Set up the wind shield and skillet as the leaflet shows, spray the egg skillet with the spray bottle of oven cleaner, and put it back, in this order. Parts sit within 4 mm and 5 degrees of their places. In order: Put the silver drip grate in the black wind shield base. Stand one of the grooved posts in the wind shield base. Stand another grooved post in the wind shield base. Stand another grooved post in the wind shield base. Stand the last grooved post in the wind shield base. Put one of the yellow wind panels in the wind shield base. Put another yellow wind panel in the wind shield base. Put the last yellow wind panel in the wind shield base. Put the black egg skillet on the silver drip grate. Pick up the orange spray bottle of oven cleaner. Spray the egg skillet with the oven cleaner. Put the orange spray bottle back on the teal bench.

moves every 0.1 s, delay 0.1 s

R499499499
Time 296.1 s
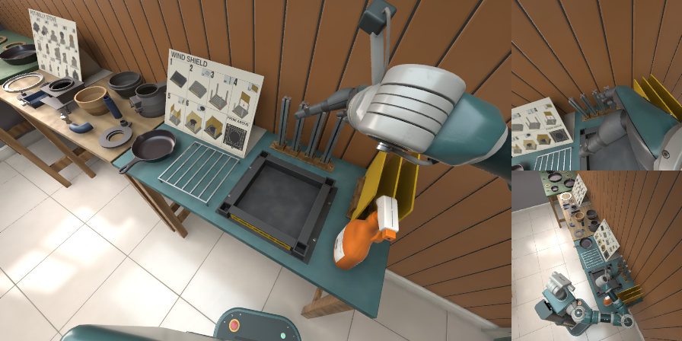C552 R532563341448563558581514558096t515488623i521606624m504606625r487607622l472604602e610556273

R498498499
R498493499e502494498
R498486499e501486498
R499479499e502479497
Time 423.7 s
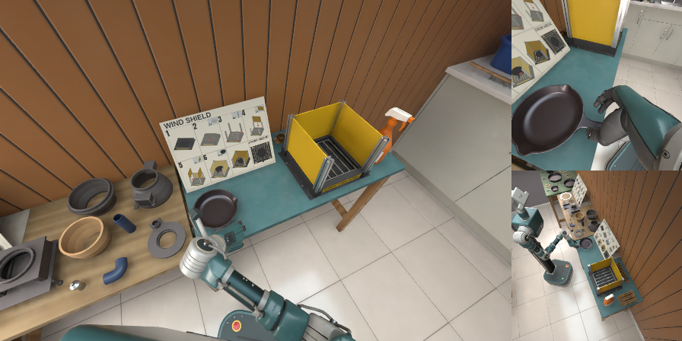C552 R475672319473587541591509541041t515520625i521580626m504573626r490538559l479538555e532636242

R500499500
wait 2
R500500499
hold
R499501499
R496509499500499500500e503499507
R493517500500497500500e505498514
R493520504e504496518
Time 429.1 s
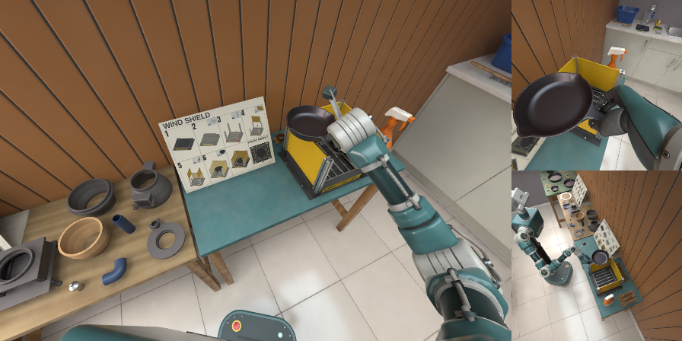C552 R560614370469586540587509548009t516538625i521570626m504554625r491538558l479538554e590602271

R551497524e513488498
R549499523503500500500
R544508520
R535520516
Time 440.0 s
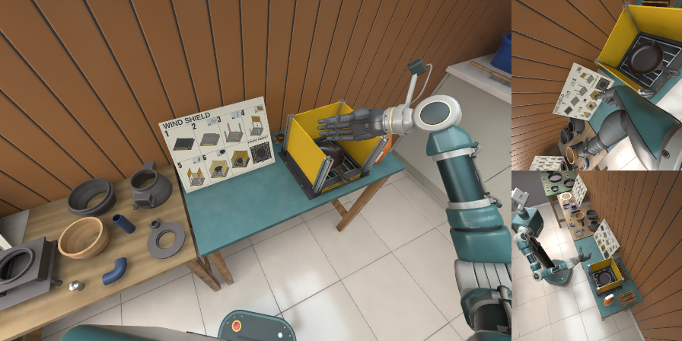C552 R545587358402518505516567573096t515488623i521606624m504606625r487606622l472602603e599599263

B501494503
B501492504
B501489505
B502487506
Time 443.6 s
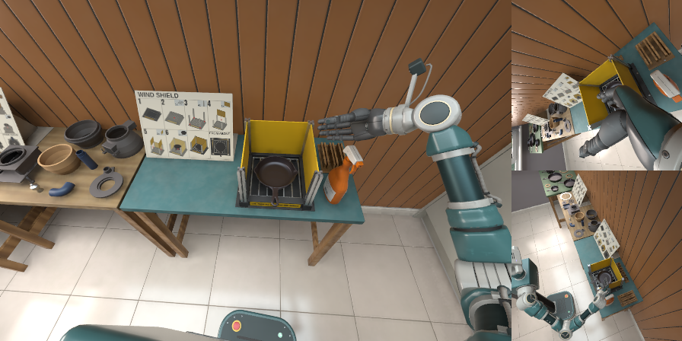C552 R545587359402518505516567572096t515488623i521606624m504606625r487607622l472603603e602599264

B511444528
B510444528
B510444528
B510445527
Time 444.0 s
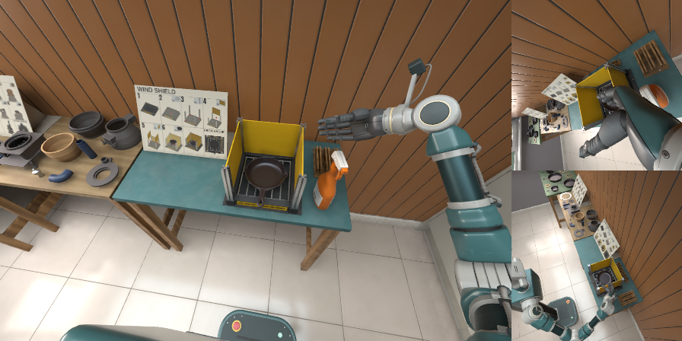C552 R545588359402518505516567572096t515488623i521606624m504606625r487607622l472603603e602599264

B510446527
B509447527
B509448526
B509449525
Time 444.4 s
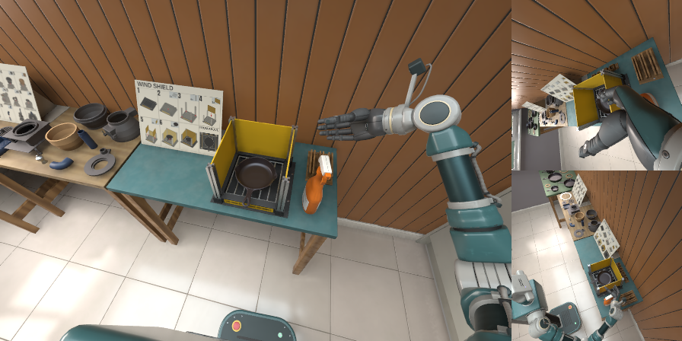C552 R545588359402518505516567572096t515488623i521606624m504606625r487607622l472603603e601599264

B509450525
B508451525
B508453524
B508454523
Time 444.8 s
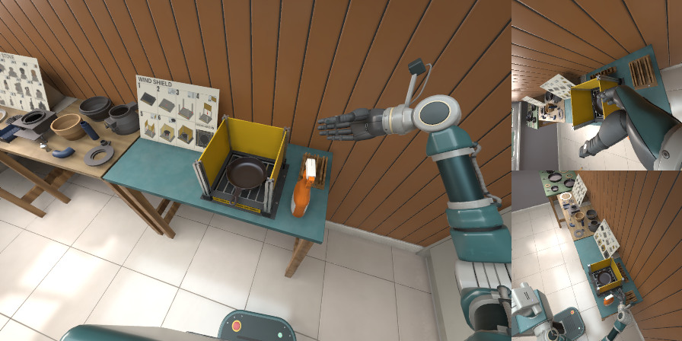C552 R545588359402518505516567572096t515488623i521606624m504606625r487607622l472603603e601599264

B508456522
B507457521
B507459520
B507461520
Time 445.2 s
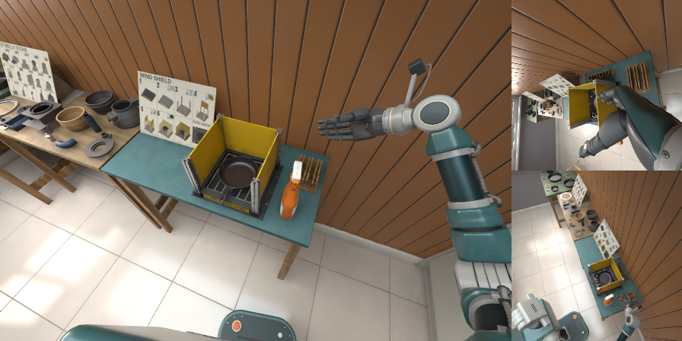C552 R545588359402518505516567572096t515488623i521606624m504606625r487607622l472603603e601599263

B507463519
B506465518
B505467516
B505469515
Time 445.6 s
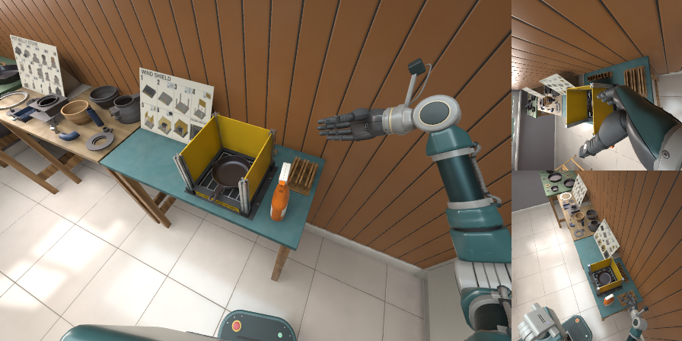C552 R545588359402518505516567572096t515488623i521606624m504606625r487607622l472603603e600599263

B505471514
B505473513
B504476512
B503478511
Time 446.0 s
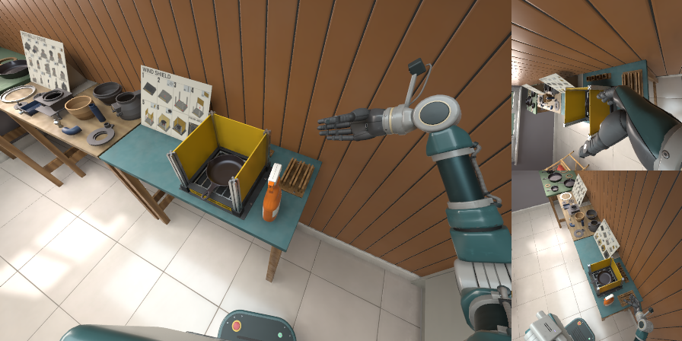C552 R545587359402518505516567572096t515488623i521606624m504606625r487607622l472603603e600599263

B503480510
B503483509
B502485508
B502488506
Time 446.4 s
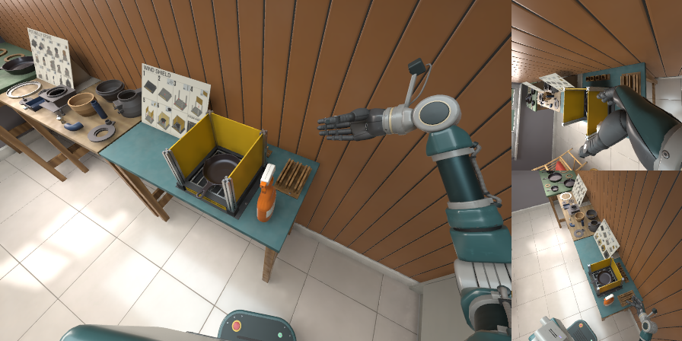C552 R545587359402518505516567573096t515488623i521606624m504606625r487607622l472603603e599599263

B502490505
B501493503
B500495503
hold
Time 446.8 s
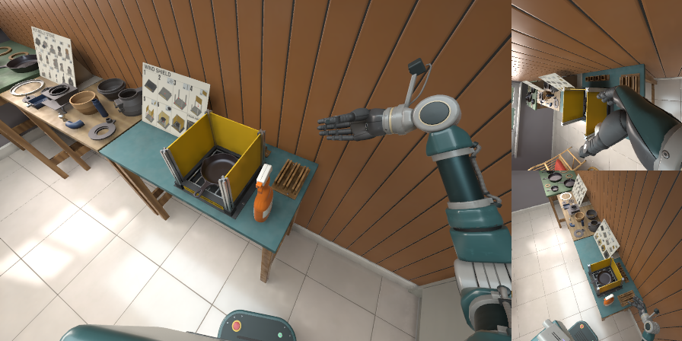C552 R545588358402518505516567572096t515488623i521606624m504606625r487607622l472603603e599599263

B500498503
B499496508
B497492517
B496487525
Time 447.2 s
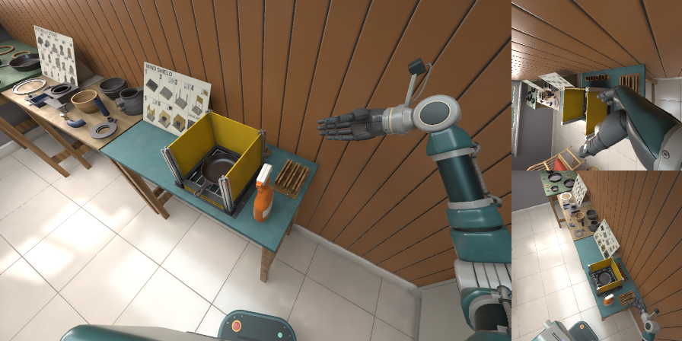C552 R545587358402518505516567573096t515488623i521606624m504606625r487607622l472603603e600599263

B495483532
B494479539
B493476546
B492473553
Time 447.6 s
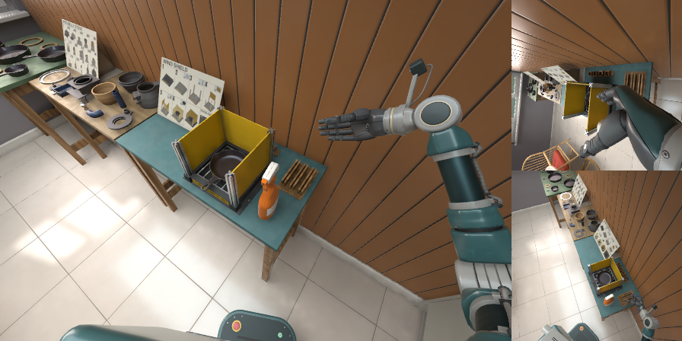C552 R545587358402518505516567572096t515488623i521606624m504606625r487607622l472603603e600599264

B491470559
B491467564
B490464569
B490462573
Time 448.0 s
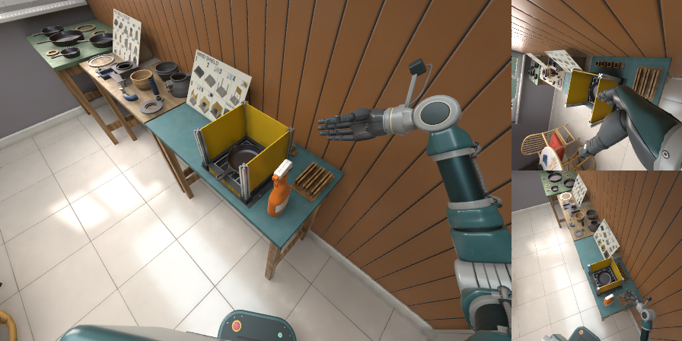C552 R545587359402518505516567573096t515488623i521606624m504606625r487607622l472603603e600599265

B489460578
B489458581
B489457584
B489456585
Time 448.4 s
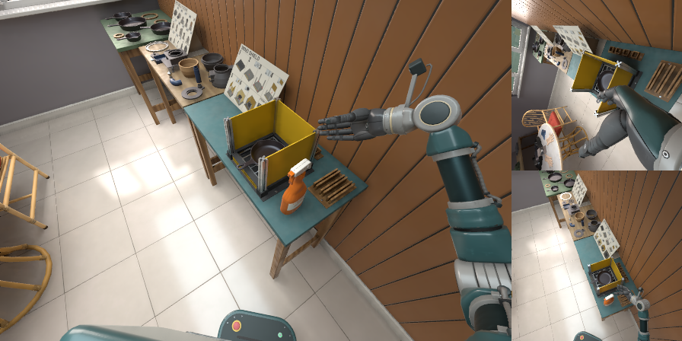C552 R545587359402518505516567573096t515488623i521606624m504606625r487607622l472603603e600599265

B489455586
B489455586
B489455587
B489456586
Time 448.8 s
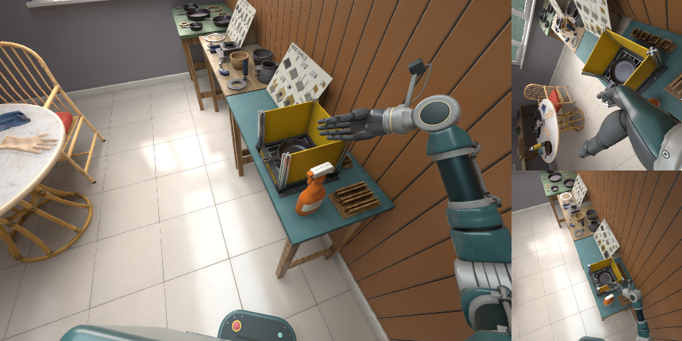C552 R545587359402518505516567573096t515488623i521606624m504606625r487607622l472603603e600599265

B489456584
B489458581
B489459579
B489461575
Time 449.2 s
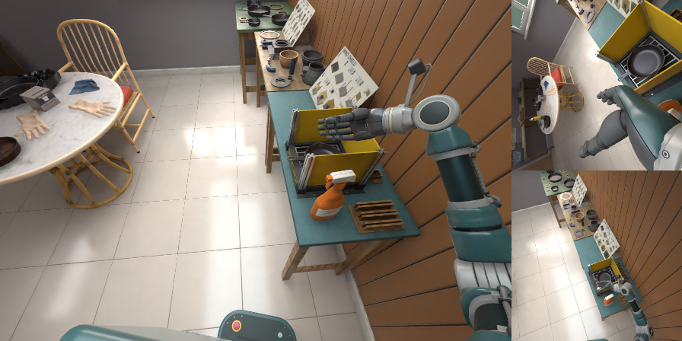C552 R545587359402518505516567573096t515488623i521606624m504606625r487607622l472603603e600599265

B490463571
B491466566
B491469561
B492472555
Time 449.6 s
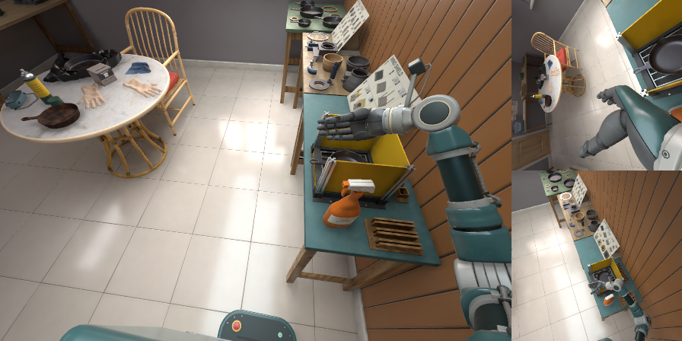C552 R545587359402518505516567573096t515488623i521606624m504606625r487607622l472603603e599599264

B493475548
B494479541
B494483534
B495486527
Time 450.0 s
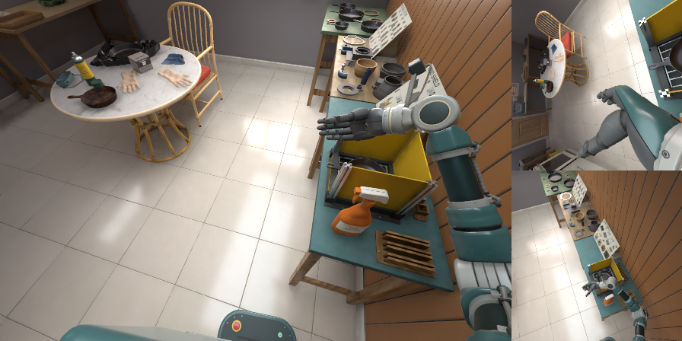C552 R545587359402518505516567573096t515488623i521606624m504606625r487607622l472603603e599599263

B497490520
B498494512
hold
hold
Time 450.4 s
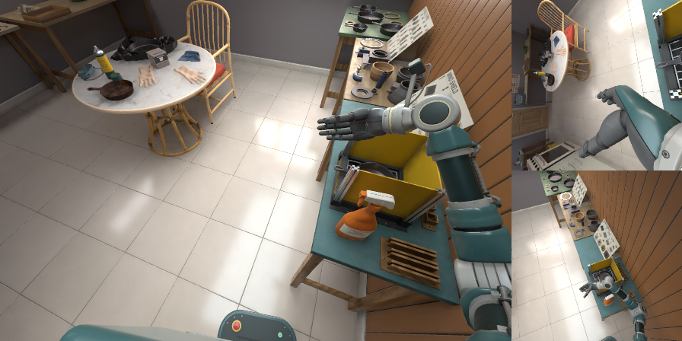C552 R545587359402518505516567573096t515488623i521606624m504606625r487607622l472603603e599599263

B500500500
hold
hold
hold
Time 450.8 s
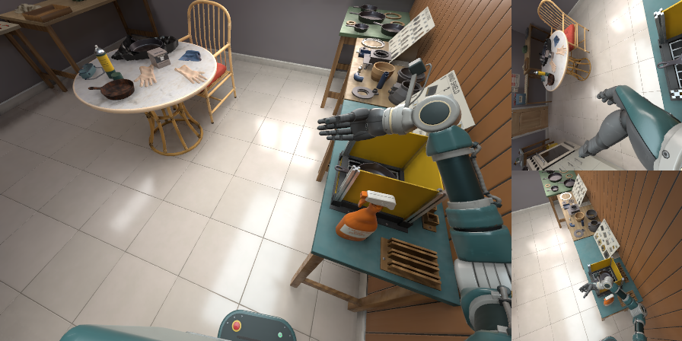C552 R545587358402518505516567573096t515488623i521606624m504606625r487607622l472603603e599599263

hold
hold
hold
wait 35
R510500491504501499500
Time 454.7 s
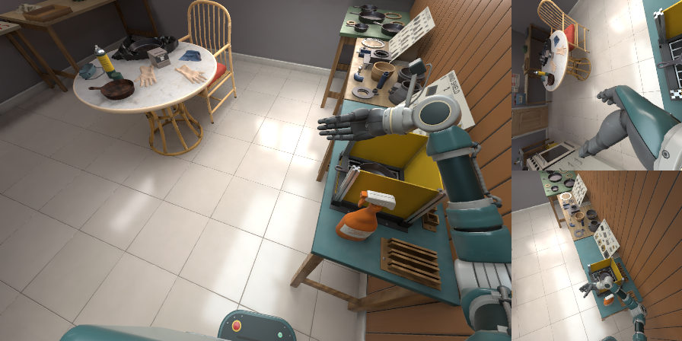C552 R545587358402518505516567572096t515488623i521606624m504606625r487607622l472603603e599599263

R523502482509503499500
R535503473514505499500
R541503468517505499500
R544503466518505499500
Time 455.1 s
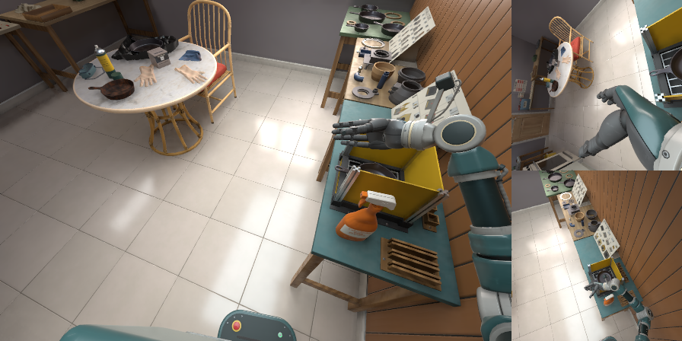C552 R558589349403518514522552582096t515488623i521606624m504606625r487607622l472603603e605601245

R545504467517505498500
R545505467517506498500
R544504467518506499500e485519456
R544505467518505499500
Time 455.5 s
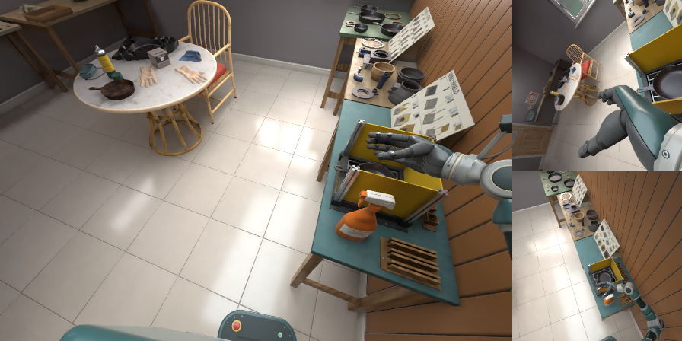C552 R578590336405516527530529591096t515488623i521606624m504606625r487607622l472603603e604606223

R544506467518505499500
R544508467518505499500
R541514468517505499500
R533527474515505499500
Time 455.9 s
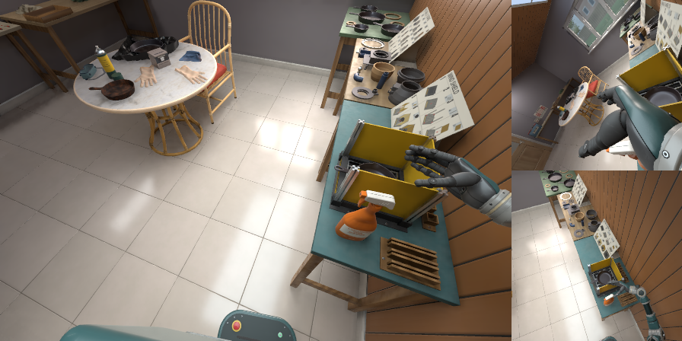C552 R597594323408510538538505592096t515488623i521606624m504606625r487607622l472603603e593616213

R523540481513504499500
R508550490509502500500
R497554498505501500500
R491555502502501500500
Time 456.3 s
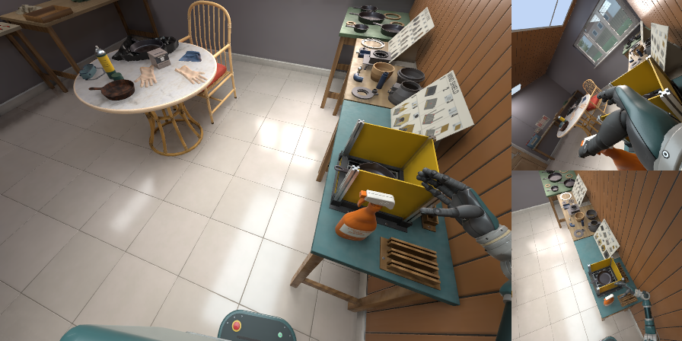C552 R603613318410505543543492590096t515488623i521606624m504606625r487607622l472603603e581625215

R490554503501501500500
R489548503501500500500
R489539504
R491526503
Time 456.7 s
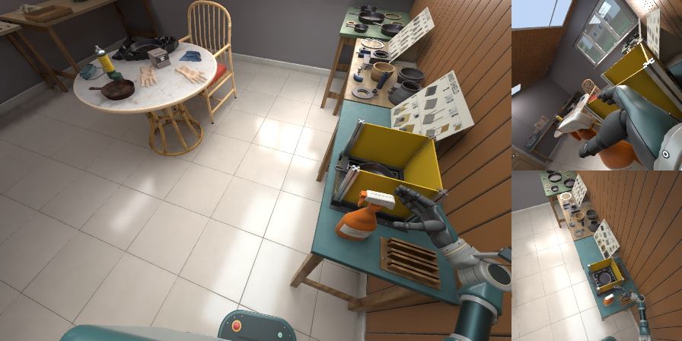C552 R599633320410504544543490590096t515488623i521606624m504606625r487607622l472603603e574629219

R493515502500499500500
R495505501
hold
R499499499
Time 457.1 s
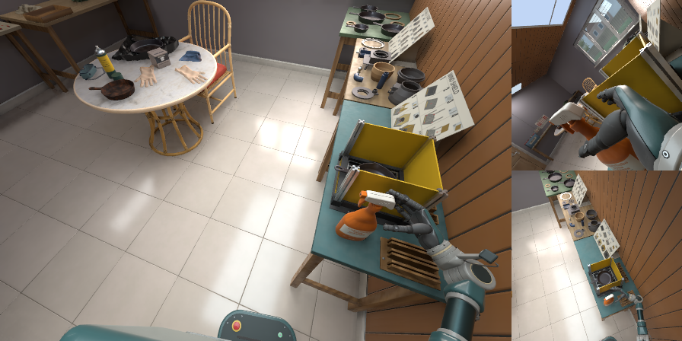C552 R598637321410504543542490590096t515488623i521606624m504606625r487607622l472603603e573630221

hold
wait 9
R498499500500499499500
R495498503501495499500
R490498506501490499500
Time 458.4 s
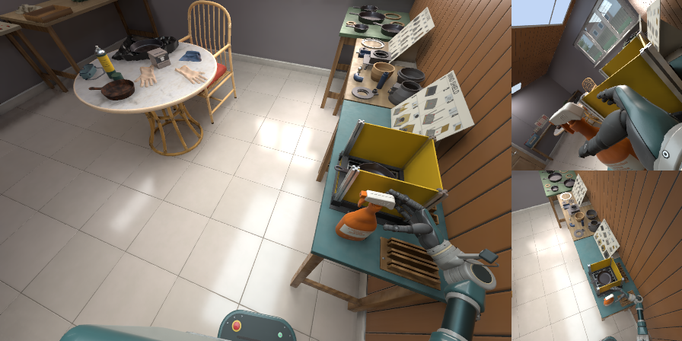C552 R597637321409504542541490591096t515488623i521606624m504606625r487607622l472603603e574629222

R484498508500486500500
R479499508500483500500
R476499507500481500500
R475499506500480500500
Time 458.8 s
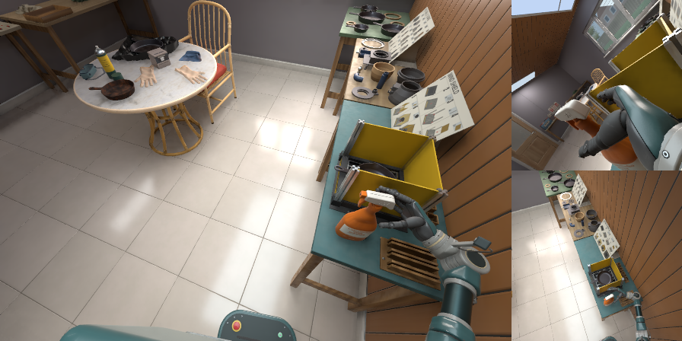C552 R590637324402504522521490597096t515488623i521606624m504606625r487607622l472603603e579627230

R476499502500480499500
R476499498500481499500
R476499495500482499500
R477499494500483500500
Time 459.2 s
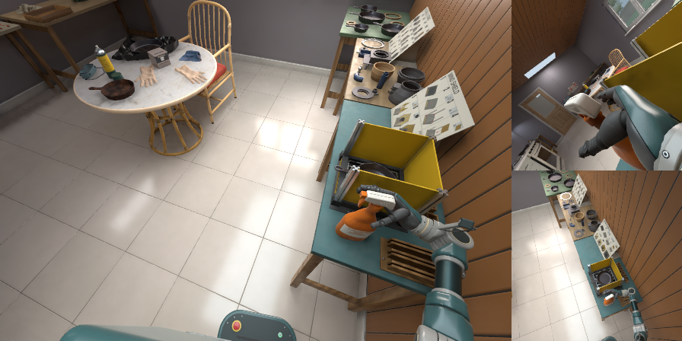C552 R580637323400504493493490599096t515488623i521606624m504606625r487607622l472603603e582624239

R482499494500486500500
R486499493500489500500
R488499492500491500500
R490499493500492500500
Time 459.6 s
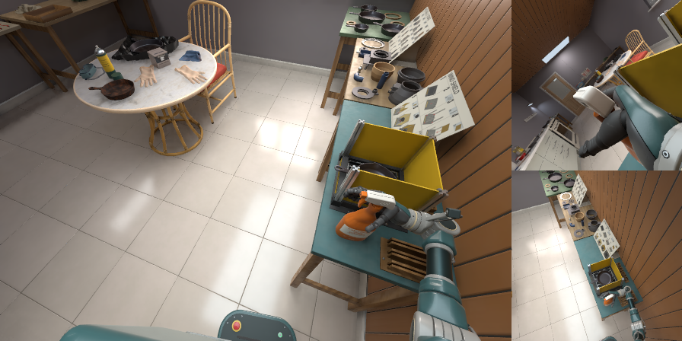C552 R574637320403504474474490596096t515488623i521606624m504606625r487607622l472603603e582623243

R493499496
Rt501500500
hold
hold
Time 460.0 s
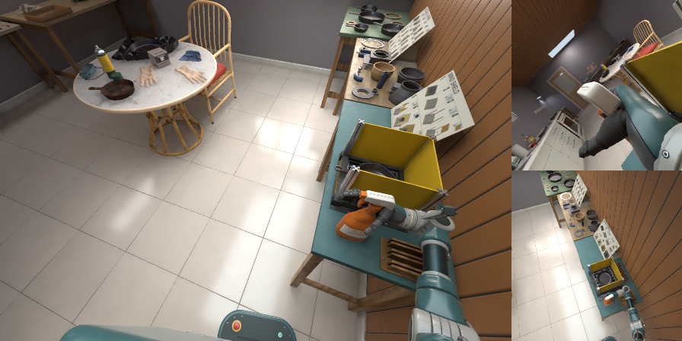C552 R572637319405504469469490595096t516488623i521606624m504606625r487607622l472603603e582623244

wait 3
Rm501500500r500494501l500501500
Ri501500500r500467498l501483506
Ri502500500m502500500r502439474l505452500
Rr502445453l507438474
Rr504470452l505457455
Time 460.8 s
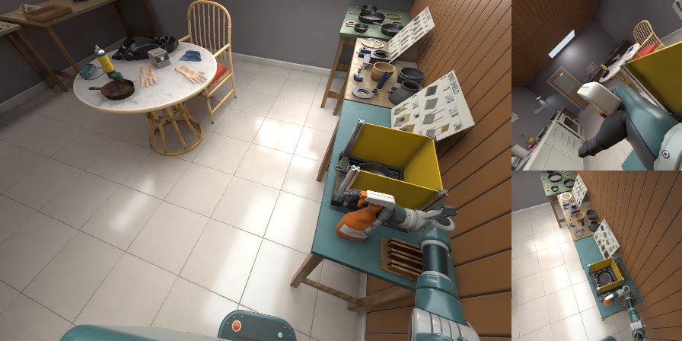C552 R572637319405504469469490595096t516488623i523605624m505606625r486555608l474568608e582623244

Rt499500500r502493473l503485459
Rr500499491l500501479
Rr500500494l500501480
Rr500500493l500501479
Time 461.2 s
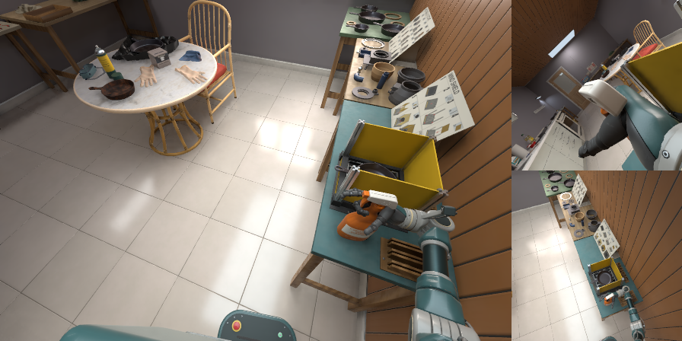C552 R572637319405504469469490595096t515488623i523606624m506606625r490540574l479540577e582623244

R499498499t500505502i500494501m500497500r500501490
R499491499i500489501m500492500r500500491l500500482
R499482499i500486500m500487500r500500492l500500483
R498474499501503499500i501494500m501487500
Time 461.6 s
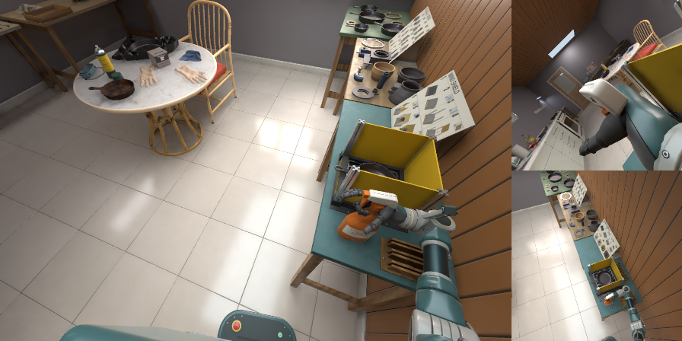C552 R572634318405503469469490595090t514491624i523594625m506598625r490540574l479539576e582623242

R497472499501507498500i501495500m501495500e503502481
R496468499501513498500i500498500
R496464499500517498500t501510502i499494500m500498500
R497467499498519498500t501523503i499489500m499491499
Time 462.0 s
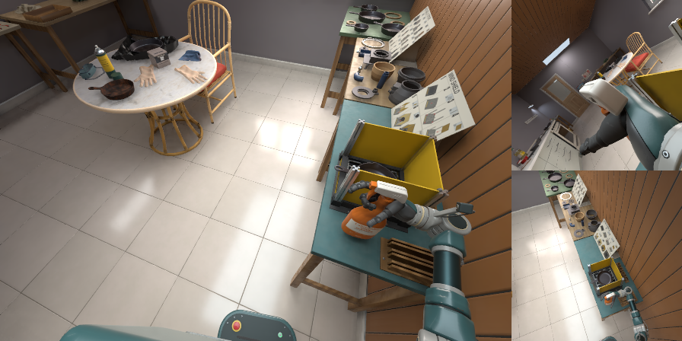C552 R571624319402504482482490598085t514492624i524590625m507593625r490540574l479539576e582625235

R499474501496519497500t501536502i499484500m499484499
R501482503493518496500t501534500i499486500m500486499l501500483
R502487504491517495500t501525496i499487498m500487498
R503491504490517494500t500483497i501515500m500511501r500502493l500500485
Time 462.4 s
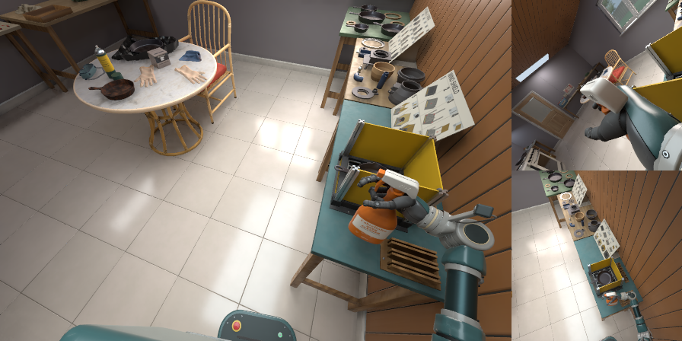C552 R571614321401507508508498600038t516522627i522573625m506577624r490540574l479539576e579627222

R503494503489516494500t499475497l500500483
R503495503488516494500t499472497r500502492l500500482
R504497504487515494500t499483496r500502491l500501480
R504498505487515494500r500502490l500502479
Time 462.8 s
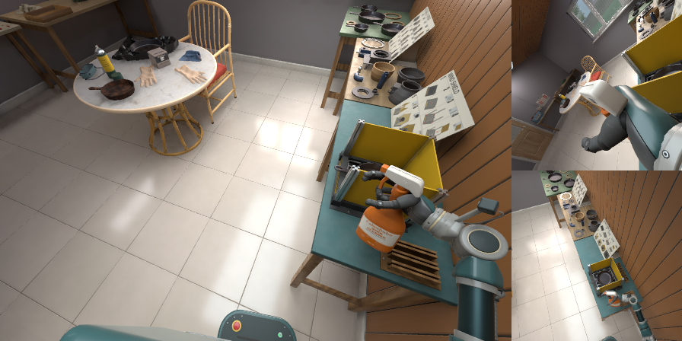C552 R574613325406517531533514593078t515496623i524589625m506589625r490540573l479539576e580624212

R504499505487515494500t501497499r500502490l499502478
R504500505486515494500t502502500r500502489l499502477
R505500505486514494500t501505501r500503488l499502477
R504501505485514494500t500507501l499503475
